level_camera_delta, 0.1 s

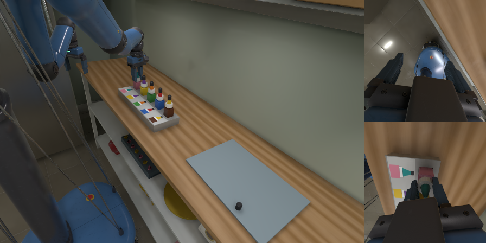R -209 452 1030, 0 100 0, 60 0 80, 33. L -541 439 1041, 0 100 4, 98 1 -19, 94. Base. Camera 555, 6 57 82, 100 -10 0

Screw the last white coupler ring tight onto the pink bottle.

R500500500500553500495 L500500500 B500500500
